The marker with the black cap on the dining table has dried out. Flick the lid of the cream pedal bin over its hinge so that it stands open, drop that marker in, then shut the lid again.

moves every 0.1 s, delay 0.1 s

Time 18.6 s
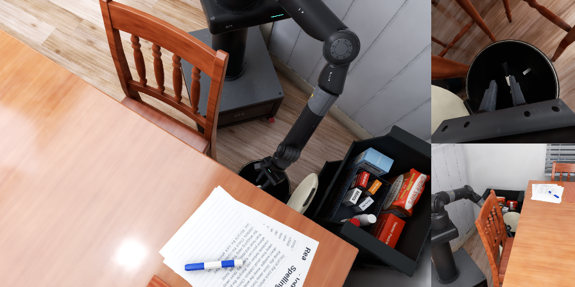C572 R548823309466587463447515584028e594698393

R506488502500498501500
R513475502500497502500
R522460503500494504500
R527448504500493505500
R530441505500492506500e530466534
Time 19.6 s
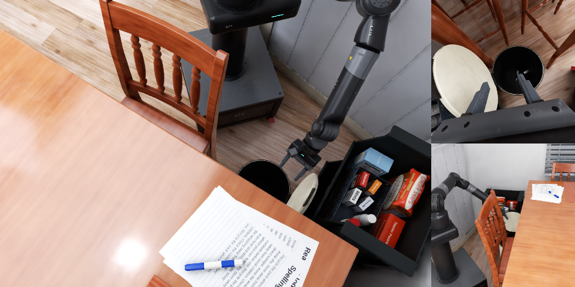C572 R571780313464582455428506569063e613672413

R531440506500492506500
R531440505500492506500
R531441503500492506500e509480535
R530447499500492506500
R524471488500493505500
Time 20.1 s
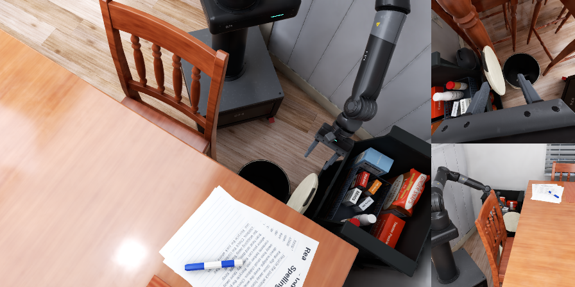C572 R586750316463578450419499558063e619657432

R516499474500494504500
R505525465
R500537464
R497535471
R497526480
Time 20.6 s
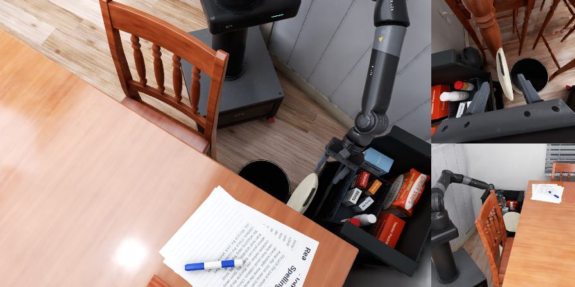C572 R592755302462576448415494553063e617665425

R498513490
R499505496
hold
R500500500
hold
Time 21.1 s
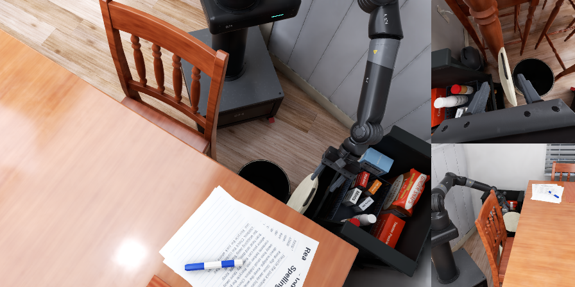C572 R591760298463576447415495553063e615671419

hold
R495509494500501501503
R490520487500501502500
R485531481500502503500e488536481
R483532480500502503500e486538480
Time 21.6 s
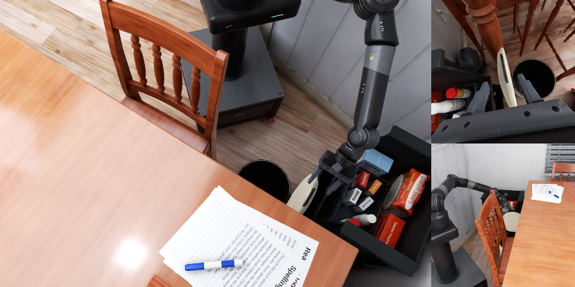C572 R589765295461576448416493553063e614675417

R480525490499503501500
R477512502497505498500
R472502517495508495500
R466498526494510493500
R463499530493512492500
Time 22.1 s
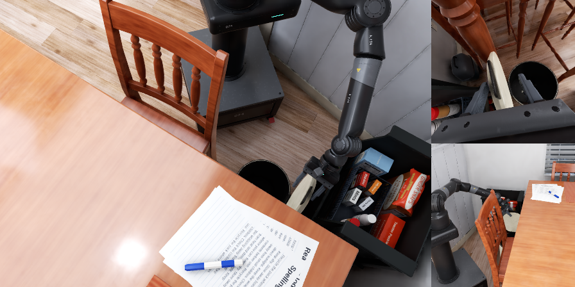C572 R577773295457574448421498562066e611684413

R462501530493513492500
R462507528493514491500
R462512526492514490514
R462518521491515490500
R462523517492515490500
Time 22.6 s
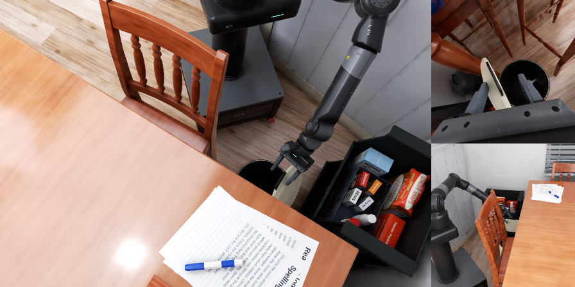C572 R557777309458574448439519577066e613673414

R464528513492515490500
R466529511492515490500
R469530511492515491500
R471529510492515490500
R474530510492514490500
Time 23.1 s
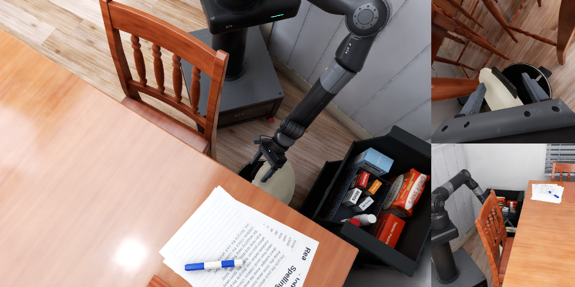C572 R540791315457574449467540586080e599664393

R476529509491514489500
R479531509491514490500
R480530508491515490500
R482530508492515489500
R483529508492514489500
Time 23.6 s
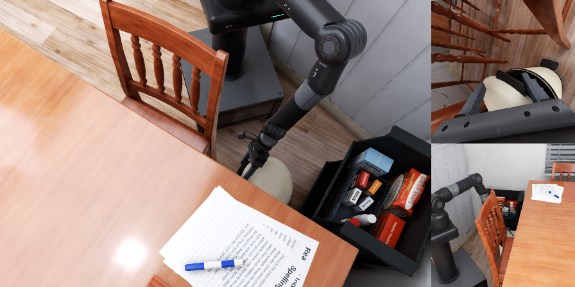C572 R528807320457574448499557582080e580667373

R485529507491514490500
R487529507491514490500
R490528507492514490500
R492527507492514491500
R494525506493511492500
